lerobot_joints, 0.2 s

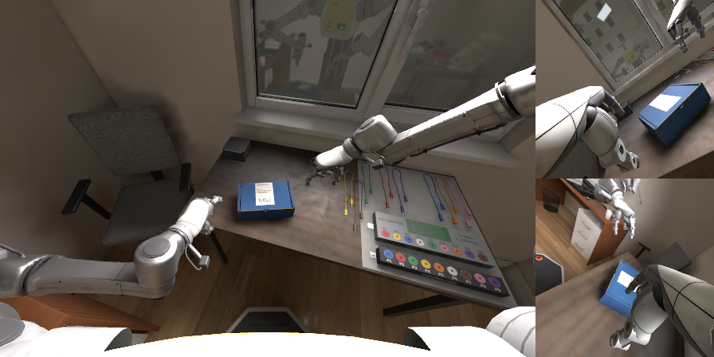R joints 104 61 -142 105 7 26 62, 555 -193 198, 0 0 -100, 1 100 0, 54, tips 11 3 134, 16 99 135, 7 47 80, -11 43 72. L joints 28 65 -86 142 -37 -72 96, 443 170 173, 46 -11 -88, -86 21 -47, 53, tips 11 -3 134, 16 -98 136, 7 -47 81, -10 -43 71. Torso joints 770. Base. Head 0 49. Camera 133 0 706, 66 0 -75, 0 -100 0
{"right_j1.pos": 103.8, "right_j2.pos": 60.7, "right_j3.pos": -142.3, "right_j4.pos": 105.4, "right_j5.pos": 6.7, "right_j6.pos": 25.6, "right_j7.pos": 61.8, "right_grip.pos": 52, "right_thumb_x.pos": 10.8, "right_thumb_y.pos": 3.1, "right_thumb_z.pos": 134.2, "right_index_x.pos": 15.9, "right_index_y.pos": 98.8, "right_index_z.pos": 135.2, "right_middle_x.pos": 7.0, "right_middle_y.pos": 47.0, "right_middle_z.pos": 79.8, "right_ring_x.pos": -10.6, "right_ring_y.pos": 43.5, "right_ring_z.pos": 71.6, "left_j1.pos": 28.0, "left_j2.pos": 64.7, "left_j3.pos": -86.1, "left_j4.pos": 141.5, "left_j5.pos": -36.8, "left_j6.pos": -72.3, "left_j7.pos": 96.1, "left_grip.pos": 51, "left_thumb_x.pos": 10.8, "left_thumb_y.pos": -3.0, "left_thumb_z.pos": 133.5, "left_index_x.pos": 16.1, "left_index_y.pos": -98.5, "left_index_z.pos": 135.7, "left_middle_x.pos": 7.0, "left_middle_y.pos": -46.7, "left_middle_z.pos": 80.7, "left_ring_x.pos": -10.3, "left_ring_y.pos": -43.5, "left_ring_z.pos": 71.2, "t1.pos": 770.2, "forward.pos": 0.0, "left.pos": 0.0, "turn_left.pos": 0.0, "pan.pos": -0.1, "tilt.pos": 48.7}

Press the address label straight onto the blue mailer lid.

{"done": true}
